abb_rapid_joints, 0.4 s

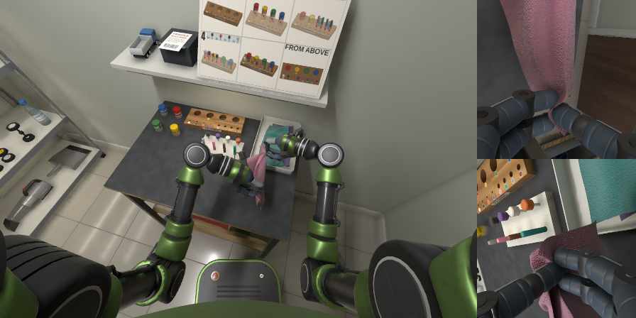R joints 9 -1 120 69 -75 118, 541 -113 165, 39 50 -77, -35 -69 -63, 0, tips 0 -3 141, 12 7 145, -12 8 145. L joints -17 1 122 74 -98 122, 369 -57 165, -14 -52 -84, -23 -81 54, 0, tips 0 5 141, 12 -7 144, -12 -7 144. Torso joints 595. Base. Head 0 57. Camera 102 0 787, 54 0 -84, 0 -100 0
T_ROB_R: MoveAbsJ [8.8,-0.8,119.5,68.8,-74.9,118.1], vmax, fine, tool0;
T_ROB_R: g_MoveTo 0.0;
T_ROB_R: Set_thumb [0.0,-3.0,140.7];
T_ROB_R: Set_index [11.5,7.2,144.6];
T_ROB_R: Set_middle [-11.5,8.1,144.9];
T_ROB_L: MoveAbsJ [-17.3,1.0,121.9,74.4,-98.3,121.6], vmax, fine, tool0;
T_ROB_L: g_MoveTo 0.0;
T_ROB_L: Set_thumb [0.0,5.1,140.8];
T_ROB_L: Set_index [11.5,-6.8,144.1];
T_ROB_L: Set_middle [-11.5,-7.3,144.4];
Set_torso [594.5];
Set_base [0.0,0.0,0.0];
Set_head [0.0,57.3];

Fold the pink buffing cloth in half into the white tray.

T_ROB_R: MoveAbsJ [9.9,1.9,110.2,79.4,-66.2,108.0], vmax, fine, tool0;
T_ROB_R: Set_thumb [0.0,11.5,132.6];
T_ROB_R: Set_index [11.5,-7.8,137.2];
T_ROB_R: Set_middle [-11.5,-7.7,137.4];
T_ROB_L: MoveAbsJ [-11.9,6.3,110.9,83.5,-97.2,115.9], vmax, fine, tool0;
T_ROB_L: Set_thumb [0.0,-10.1,132.2];
T_ROB_L: Set_index [11.5,6.8,137.6];
T_ROB_L: Set_middle [-11.5,7.4,137.6];
Set_base [0.0,0.2,0.0];
